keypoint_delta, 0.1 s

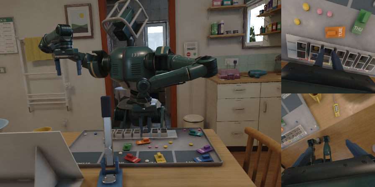R -370 79 1042, 0 100 0, -96 0 29, 110. L 5 347 894, 0 100 0, -100 0 7, 24. Base. Camera 1191, -1 19 98, 100 5 0

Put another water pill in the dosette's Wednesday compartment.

L520484505504500499495500500 B500500500
